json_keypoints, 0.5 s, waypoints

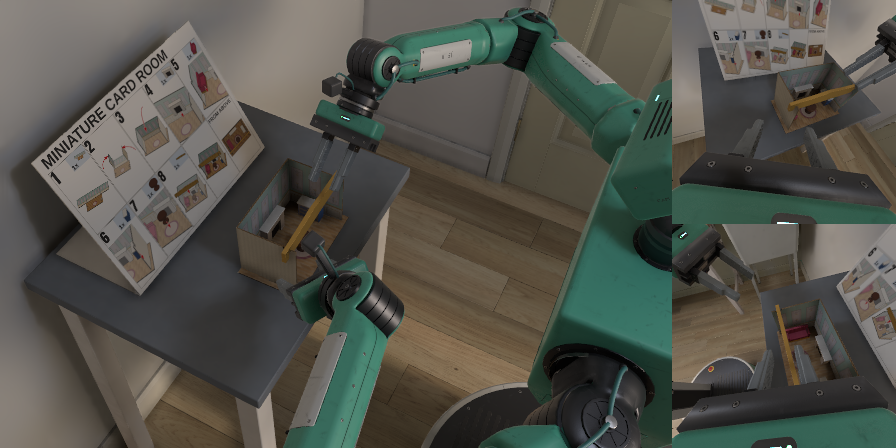R 565 -51 165, 6 73 -68, 100 -9 -1, 31. L 508 136 158, 67 -40 -62, -50 -86 2, 60. Base. Camera 184 718 1103, 27 -57 -78, -90 -44 2
{"right": {"points": [557.9, -138.5, 246.9, 539.4, -48.5, 165.5, 590.6, -53.0, 165.1]}, "left": {"points": [426.8, 185.0, 231.9, 487.6, 101.8, 158.5, 527.8, 171.1, 157.2]}, "base": [0.0, 0.0, 0.000]}

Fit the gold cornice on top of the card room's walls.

{"right": {"points": [509.9, -194.7, 273.8, 513.9, -101.5, 192.6, 569.9, -123.6, 192.2]}, "left": {"points": [426.1, 184.0, 232.5, 486.9, 100.8, 159.1, 527.1, 170.0, 157.7]}, "base": [0.0, 0.1, 0.000]}
